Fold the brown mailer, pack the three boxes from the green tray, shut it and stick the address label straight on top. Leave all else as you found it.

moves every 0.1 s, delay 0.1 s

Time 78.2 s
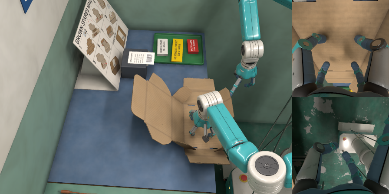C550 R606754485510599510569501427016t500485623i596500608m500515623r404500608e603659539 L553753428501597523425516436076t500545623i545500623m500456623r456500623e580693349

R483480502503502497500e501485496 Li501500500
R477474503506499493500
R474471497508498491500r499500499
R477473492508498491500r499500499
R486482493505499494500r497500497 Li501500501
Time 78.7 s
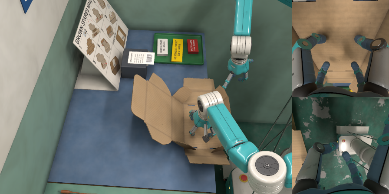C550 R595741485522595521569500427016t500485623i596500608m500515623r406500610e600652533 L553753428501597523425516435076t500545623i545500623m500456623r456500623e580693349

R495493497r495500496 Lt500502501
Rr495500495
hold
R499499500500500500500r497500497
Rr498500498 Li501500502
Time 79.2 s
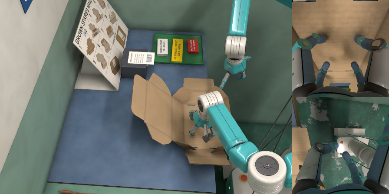C550 R593740484524595522569500427016t500485623i596500608m500515623r404500609e600652531 L553753428500597523425516435076t500545623i545500623m500456623r456500623e580693349

hold
R496495495501498499500r499500499 Lt500503501
R488488488504496496500r498500498
R483486481505493495500 Lt500503500
R484489479504490497500 Li502500501
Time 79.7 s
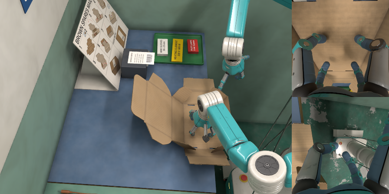C550 R590737481526593527572500430016t500485623i596500608m500515623r406500610e598651527 L553753428501597523425516435076t500545624i545500623m500456623r456500623e580693349

R489494479502488499500
R493498479501488499500e492500474
R496500483501491499500
R498500491r497500498
R503501508498503502500r497500498
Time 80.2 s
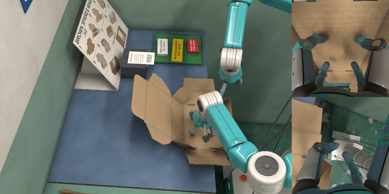C550 R585735471523591535583500445016t500485623i596500608m500515623r403500608e593652512 L553753428501597523425516436076t500545623i545500623m500456623r456500623e580693349

R509504528494511505500r499500500
R514511538490515507500
R520519535488513510500 Li502500501
R518517523490508509500r501500501e521503538
R509508510r501500501e510500516
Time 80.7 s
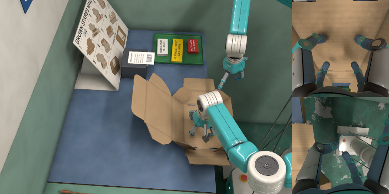C550 R593742485516598516570500429016t500485623i596500608m500514623r403500607e603652536 L553753428501597523425516436076t500545623i545500623m500456623r456500623e580693349

hold
R500499499500500500500
R500499500
hold
hold
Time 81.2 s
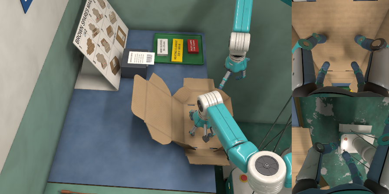C550 R593743486515598514570500429016t500485623i596500608m500514623r403500608e603652537 L553753428501597523425516436076t500545623i545500623m500456623r456500623e580693349

hold
R499500500
hold
R499499500 Li503500501
Lt500503501
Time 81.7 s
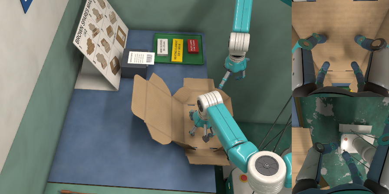C550 R593743486515598515570500429016t500485623i596500608m500514623r403500608e603652537 L553753428501597523425516436076t500545623i545500623m500456623r456500623e580693349

hold
R501502502499501502500
R505519510492504510500
R510537519484507518500
R512541514482508520500
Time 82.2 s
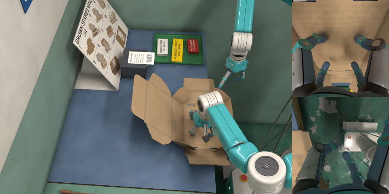C550 R595751490501600503566501425016t500485623i596500608m500514623r403500608e609657547 L553753428501597523425516435076t500545623i545500623m500456623r456500623e580693349

R511538502483506519500e525542533 Li503500500
R509536495485505518500e526552530 Le501506499
R505539493486505518500
R499543489487506518500
R486534487491506514500 Li503500501
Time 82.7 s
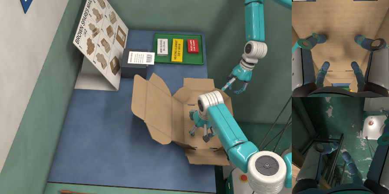C550 R598773487467592477557500418016t500485623i596500608m500514623r403500608e622685560 L553753428500597523425515435076t500545623i545500623m500456623r456500623e580693349

R473519489496504507500 Lt500504500
R472505493499502503500
R481495496
R492488499500500500500
R498482501
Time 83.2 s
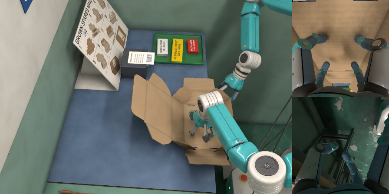C550 R588776483461588475554500416016t500485623i596500608m500514623r404500609e619689557 L553753428501597523425516435076t500545623i545500623m500456623r456500623e580693349

R500478501501500498500
R500476499502500497500
R501476495502500497500
R501476492502500497500
R500477489502500497500r498500498
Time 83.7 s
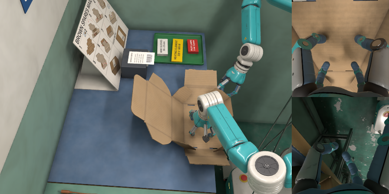C550 R588766483464591478553500415016t500485623i596500608m500514623r406500610e617681557 L553753428501597523425516435076t500545623i545500623m500456623r456500623e580693349

R500479485502499496500e485484487 Li503500502
R500482482502499497500e482486483
R500485481502500497500r494500495
R500489481
R499493481501499499500r493500493
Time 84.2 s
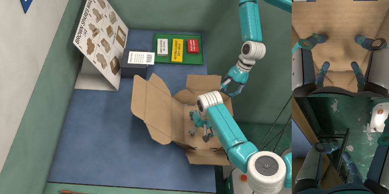C550 R588756473471594481553500415016t500485623i596500608m500514623r407500611e608673548 L553753428501597523425516436076t500545623i545500623m500456623r456500623e580693349

R499497483
R499500485r494500494
R499500490r493500493
R499500494
R500499502
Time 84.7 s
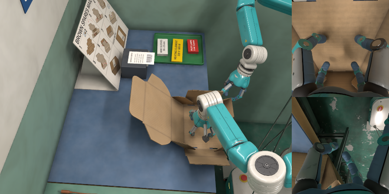C550 R588756468471594482553500415016t500485623i596500608m500514623r405500610e604674543 L553753428501597523425516436076t500545623i545500623m500456623r456500623e580693349

R500499512r493500493 Lt500503501
R501501518500499501500r496500496
R501504520499499502500r496500495
R501508518499499502500 Li504500501
R500511516499500502500
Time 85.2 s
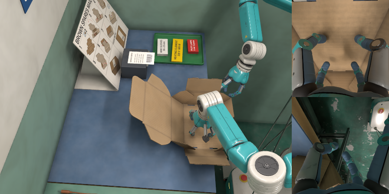C550 R588757476469593480554500416016t500485623i596500608m500514623r402500606e611674551 L553753428501597523425516436076t500545623i545500623m500456623r456500623e580693349

R502513515498500502500r496500495
R506515515498500502500
R516509516503496497500r500500501
R526498518509490488500r499500500 Li504500500
R521494513509491488500
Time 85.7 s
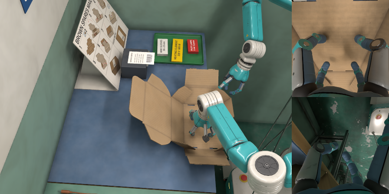C550 R596762485476595482560500420016t500485623i596500608m500514623r402500607e616673556 L553753428501597523425516435076t500545623i545500623m500456623r456500623e580693349

R509496506
R502499501501499498500
hold
hold
Lt500504500i504500501
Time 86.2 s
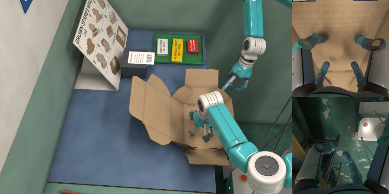C550 R598762486481597485562500422016t500485623i596500608m500514623r403500608e616671556 L553753428500597523425516435076t500545623i545500623m500456623r456500623e580693349

Rt500495502i498500502m500505502r502500502
Rt500479505i492500506m500521505r508500506
Rt500459504i484500511m500541504r517500511
Rt500451498i480500512m500550499r520500512
Rt500463495i484500509m500540495r516500509
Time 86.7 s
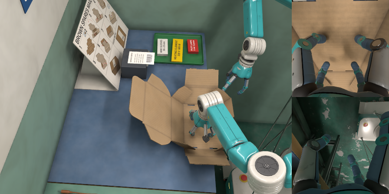C550 R598762486481597485562500422088t500447628i583500618m500549629r418500618e616671556 L553753428501597523425516435076t500545623i545500623m500456623r456500623e580693349

Ri490500505
Rt500493497
hold
Rt500501499i497500500m500499499r503500500
R498491498501502500500t500510500i489500500m500490500r510500500 Lt500503500
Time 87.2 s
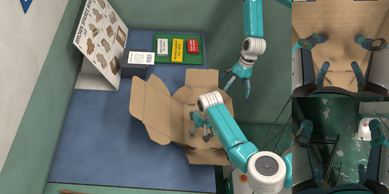C550 R598762486481597485562500422126t500428623i572500623m500572623r428500623e616671556 L553753428501597523425516436076t500545623i545500623m500456623r456500623e580693349

R496480495502504499500t500513500i488500500m500488500r512500500
R494470491504505498500t500511500i489500500m500488500r511500500e490478489
R492463489504506497500t500507500i489500500m500489500r511500500e489470485 Lt500503501
R491460492503504498500t500505500i488500500m500489500r511500500 Li504500502
R488460496500501500500t500504500i489500500m500489500r511500500
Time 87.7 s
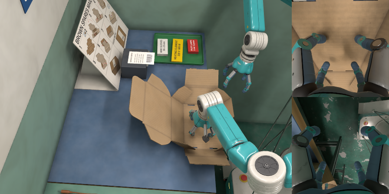C550 R594745483483598492555503417096t500444623i554500623m500554623r446500624e613659550 L552753428501597523425516436076t500545623i545500623m500456623r456500623e580693349

R486460499497499501500t500505500i489500500m500489500r511500500
R484460502496497502500t500507500i488500500m500488500r511500500
R481464504493495503500t500508500i488500500m500488500r511500500 Li504500501
R476468505490494502500t500509500i488500500m500488500r512500500
R470474508488494501500t500509500i488500500m500488500r512500500
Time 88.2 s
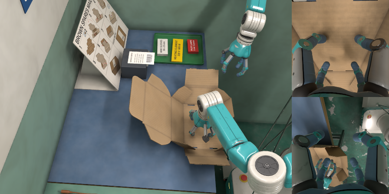C550 R584726483481596480561496421069t500454623i537500623m500537623r461500624e623649556 L553753428501597523425516436076t500545623i545500623m500456623r456500623e580693349

R465479509485494500500t500510500i488500500m500489500r513500500
R463483510484494499500t500512500i494500500m500494500r506500500
R462484510484494499500t500512500i495500500m500496500r506500500 Lt500502500
R461491506484500496500t500503499i496500499m500496499r505500499
R461502502485508490500t500509497i484500494m500484494r517500494e480516492
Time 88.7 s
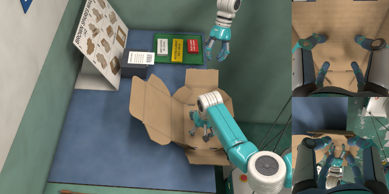C550 R566717487485587454567475430044t500469624i527500623m500527623r473500624e627653560 L553753428501597523425516436076t500545623i545500623m500456623r456500623e580693349

R461508499486513486500t500505500i499500500m500499500r501500500e474518487
R461509499486514485500t500509498i490500497m500491497r510500496e473521485
R461510500486514484500t500500501i507500502m500507502r493500502e473523483
R461510500487514485500t500499501
R461510499487514485500m500507502
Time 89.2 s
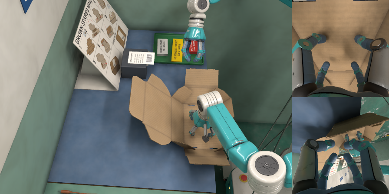C550 R545721487494575434537441429031t500476622i520500622m500521621r480500621e614663553 L552753428501597523425516436076t500545623i545500623m500456623r456500623e580693349

R461510499487514485500i504500501e476535476
R463512499488513486500e478539473 Li505500501
R466516498489511488500e478539467 Lt500502501
R473523494492508492500e481536465
R481532490e484532464
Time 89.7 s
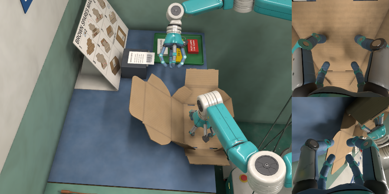C550 R525730484494559420503420440038t500474623i526500623m500526623r475500623e598686534 L552753428501597523425516435076t500545623i545500623m500456623r456500623e580693349

R488531491499501499500e488523467
R492523493
R495512496
R498504499
hold
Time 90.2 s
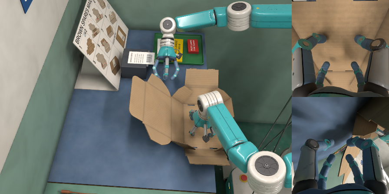C550 R521741481494559419502419441038t500474623i526500623m500526623r475500623e594693522 L552753428501597523425516435076t500545623i545500623m500456623r456500623e580693349

hold
R499499491500499500500 Lt500502500
R499499482
R499499478499499500500
R498499480
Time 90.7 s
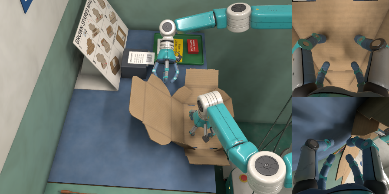C550 R521741475495558419502419442038t500474623i526500623m500526623r475500623e593694519 L552753428501597523425516435076t500545623i545500623m500456623r456500623e580693349

R498499480499499500500
R499499481t500503500i498500500m500498500r502500500
R502496488499495502500t500506498i493500498m500493498r507500498
R505493496500491506500t500503500i497500500m500497500r503500500
R508491499500488508500t500504498i494500498m500494498r506500498
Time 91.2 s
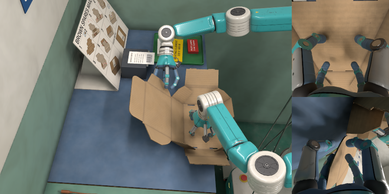C550 R521740467499557418510418443029t500478622i522500622m500522622r479500622e592694514 L552753428501597523425516435076t500545623i545500623m500456623r456500623e580693349

R510490500499487509500t500511495i485500493m500484493r515500493
R511490499499487509500t500520490i474500485m500474485r526500485
R511492499499487507500t500519490i475500484m500475484r526500484
R509494500498489505500i481500487m500482487r520500486
R506496500498493503500t500513491i479500484m500479484r522500483
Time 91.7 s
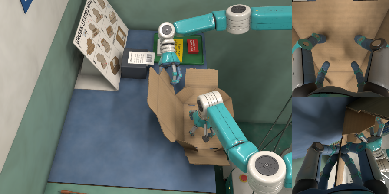C550 R527736467511556418534420451004t500491617i509500617m500509617r490500617e592692515 L552753428501597523425516435076t500545623i545500623m500456623r456500623e580693349

R503498500498496502500
L502505499t500506500i509500500m500496500r496500500
R500499500 L503492498t500516500i519500499m500487500r487500500
L505475497t500519500i522500499
L505456497t500511500i512500499
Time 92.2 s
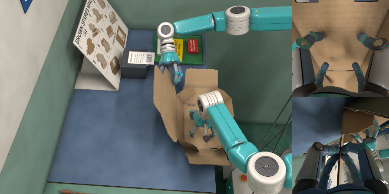C550 R527735467513554417537420453003t500492617i509500617m500508617r490500617e592692514 L553749428502597524425517436098t500558623i560500623m500446623r446500623e580691347

L506447496t500501500i499500500
L507450488502500501500t500496500i494500500
L509458478503501503500
R501499500 L511469463506501505500e512485451
L512478452509501506500
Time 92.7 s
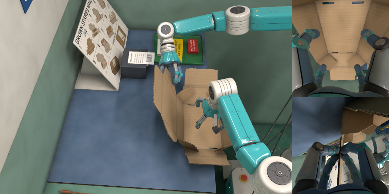C550 R527735467513554417537420453003t500492617i509500617m500508617r490500617e592692514 L557725418497596529424517437101t500558623i558500623m500443623r443500623e581679333

L512483446510501506500
R501499499501500500500 L512484446509501506500
L512484447509501506500
L513487448510502507500
L514500450510502507500
